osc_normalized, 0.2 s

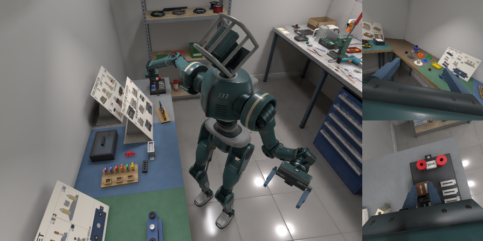R -75 -863 77, -26 -39 -88, -83 56 -1, 27. L 272 483 310, 99 11 -7, 11 -99 5, 110. Base. Camera 799 581 1029, -48 -59 -65, -76 65 -4

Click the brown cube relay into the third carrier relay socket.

[0.000, 0.000, -0.031, 0.000, 0.000, 0.000, 0.66, 0.000, 0.000, 0.000, 0.000, 0.000, 0.000, -1.00, 0.000, 0.000, 0.000]
